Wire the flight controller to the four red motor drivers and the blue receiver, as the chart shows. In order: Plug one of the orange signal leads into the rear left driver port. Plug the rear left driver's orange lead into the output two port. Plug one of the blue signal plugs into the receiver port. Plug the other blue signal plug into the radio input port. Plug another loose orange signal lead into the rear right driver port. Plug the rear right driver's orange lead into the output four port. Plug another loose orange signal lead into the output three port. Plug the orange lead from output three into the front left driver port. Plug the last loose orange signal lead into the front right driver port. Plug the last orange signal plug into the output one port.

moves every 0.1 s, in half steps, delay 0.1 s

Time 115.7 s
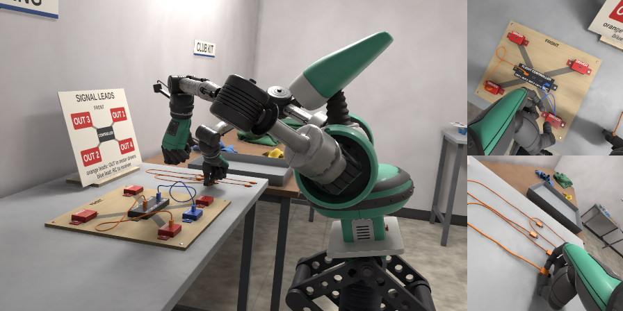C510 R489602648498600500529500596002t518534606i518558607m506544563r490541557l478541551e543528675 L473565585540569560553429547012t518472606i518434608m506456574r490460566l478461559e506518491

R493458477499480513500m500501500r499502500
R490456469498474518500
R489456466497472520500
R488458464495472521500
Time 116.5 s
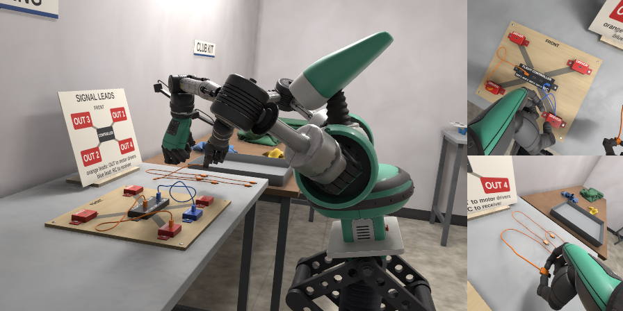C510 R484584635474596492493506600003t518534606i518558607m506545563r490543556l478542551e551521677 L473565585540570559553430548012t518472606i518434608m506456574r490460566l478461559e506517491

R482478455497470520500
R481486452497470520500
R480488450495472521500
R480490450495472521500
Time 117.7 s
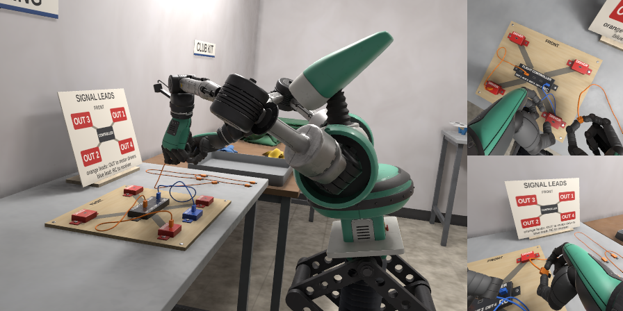C510 R470574603449576460433494574003t518534606i518558607m506545563r490543556l478542551e550521676 L473565585540570559553430548012t518472606i518434608m506456574r490460566l478461559e506517491

R489496472498484512500
R494494485498492507500
R500498494499496503500
hold
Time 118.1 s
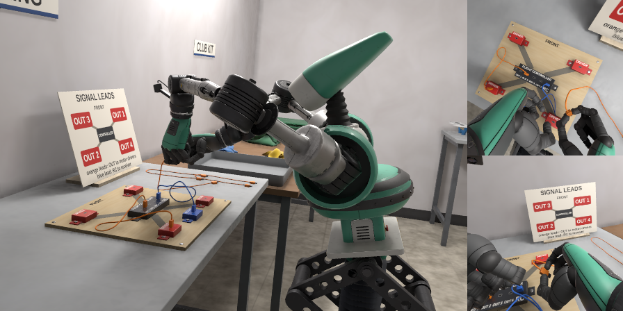C510 R467572597448571453425488565003t518534606i518558607m506545563r490543556l478542551e548523676 L473565585540570559553430548012t518472606i518434608m506456574r490460566l478461559e506518491

hold
hold
hold
hold
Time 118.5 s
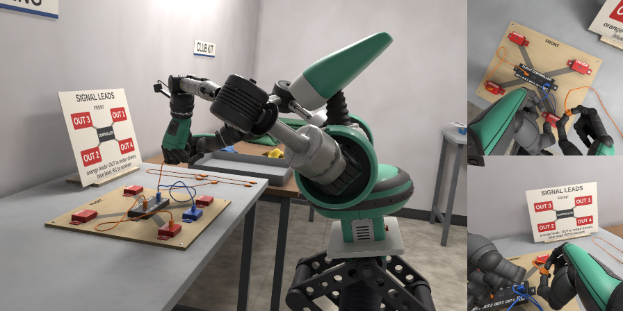C510 R467572597448571452425488565003t518534606i518558607m506545563r490543556l478542551e548523676 L473565585540570559553430548012t518472606i518434608m506456574r490460566l478461559e506518491

hold
L498504512502498499500
L495510526
L490516540504498499500
L487520548506498498500
L488518546
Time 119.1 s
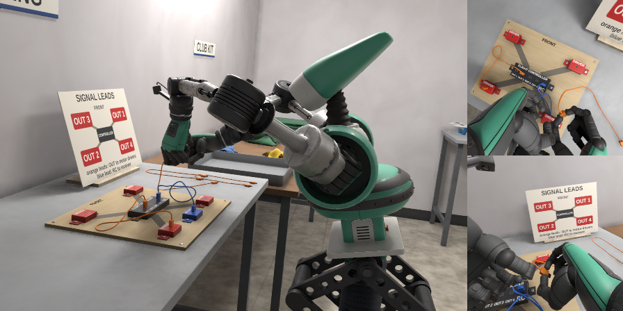C510 R467572597448571452425488565003t518534606i518558607m506545563r490543556l478542551e548523676 L472567590540569561552429547012t518472606i518434608m506456574r490460566l478461559e504518495

L493516537
L499512524
L501508513
L502504506
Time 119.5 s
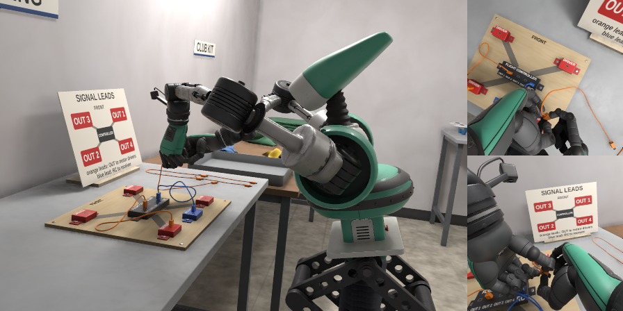C510 R467572597448571452425488565003t518534606i518558607m506545563r490543556l478542551e548523676 L470571598540568562551427546012t518472606i518434608m506456574r490460566l478461559e501520502

hold
L500500500
hold
Lt500498500i500503500
Lt500495500i501505500
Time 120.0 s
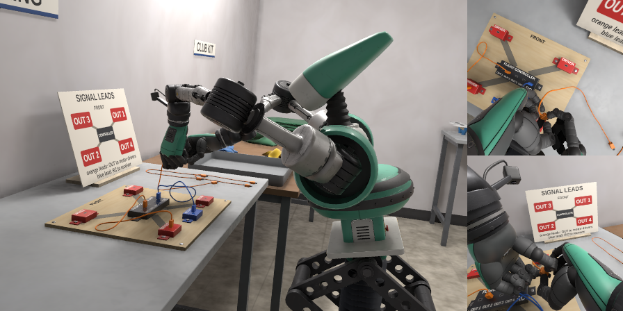C510 R467572597448571452425488565003t518534606i518558607m506545563r490543556l478542551e548523676 L470572599540567562551427546012t518472606i518434608m506456574r490460566l478461559e501520502

L503500501i501505500
Li501505500
Lt500498500i500505500
L500500500i500505500
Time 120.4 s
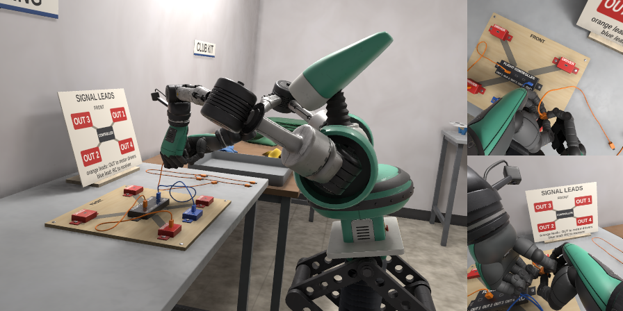C510 R467572597448571452425488565003t518534606i518558607m506545563r490543556l478542551e548523676 L470572599540567562551427546004t518467606i519441608m506456574r490460566l478461559e501520502

Lt500498500i500503500
Lt500497500i500500499
Lt500496500
hold
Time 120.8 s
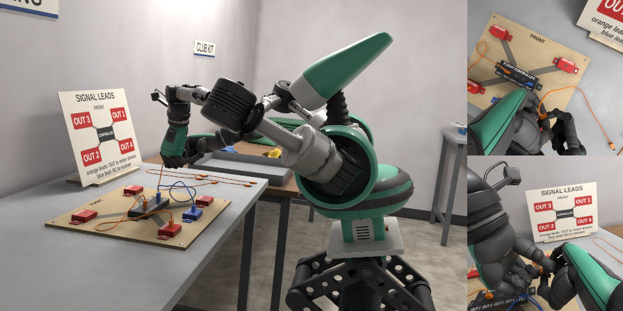C510 R467572597448571452425488565003t518534606i518558607m506545563r490543556l478542551e549523676 L470572599540567562551427546000t518465607i518442608m506456574r490460566l478461559e501520502

Lt500502500
Lt501494496i502509496m500500498r500500499l501500499
Lt502485490i503516490m500500497r500500497l501500497
Lt503479485i504520485m500500497
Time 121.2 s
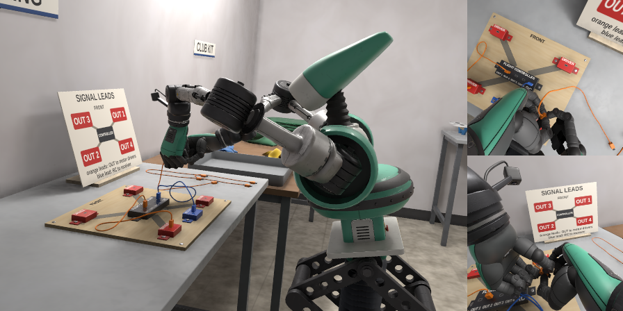C510 R467572597448571452425488565003t518534606i518558607m506545563r490543556l478542551e548523676 L470572599540568562551427546000t518463606i519444607m506456573r490460565l479461559e501520502

Rt500506497i502492496 Li504519486m500500497r500500497l501500497
Lt503479486i504520486m500500497r500500497l501499497
Lm500500497
Li505520485m500500497r500500497l500500498
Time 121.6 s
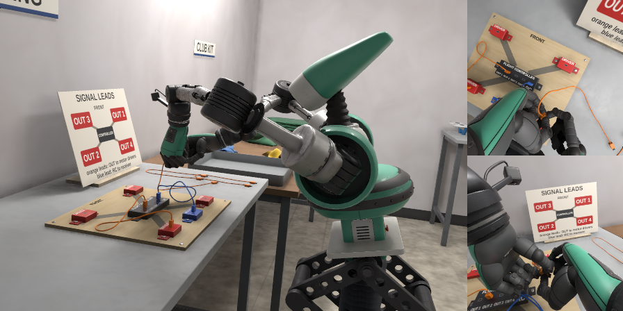C510 R467572597448571452425488565002t518534606i519558607m506545563r490543556l478542551e548523676 L470572599540567562551427546000t518462606i519444608m506456569r490460561l480461555e501520502

Rt500504499i500495498 Lt503479485m500500497r500500497l500500498
R500498500t500501500i500499500
Rt500499500i500501500 Lm500500497r500499498l500499498
Rt500498500i500502500
